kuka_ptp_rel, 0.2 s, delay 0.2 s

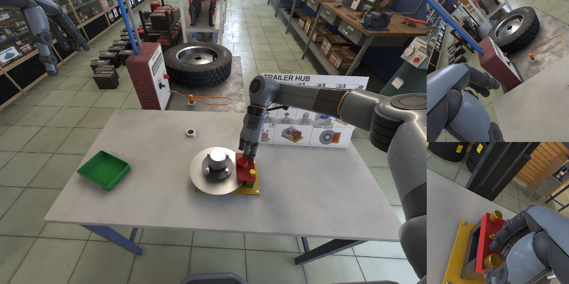R joints 77 48 -93 62 -52 93 46, 524 -155 972, 0 0 -100, -91 40 0, 22, tips 17 27 123, 25 66 124, 6 65 124, -13 40 67. L joints 50 81 -10 119 81 -98 45, 530 296 1316, 0 0 -100, -100 0 0, 96, tips 17 13 122, 29 -106 123, 6 -107 125, -18 -107 121. Torso joints 727. Head -2 49. Camera 129 -3 1479, 66 -2 -75, -4 -100 0

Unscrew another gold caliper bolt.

R: PTP_REL {A1 -3.53, A2 8.19, A3 1.54, A4 10.19, A5 1.53, A6 -16.19, A7 18.08}
R: GRIP(22.7)
R: SET_middle({middle_x 0.0, middle_y 1.2, middle_z -0.4})
L: PTP_REL {A1 0.13, A2 -0.07, A3 -0.14, A4 -0.03, A5 -0.06, A6 -0.03, A7 0.02}
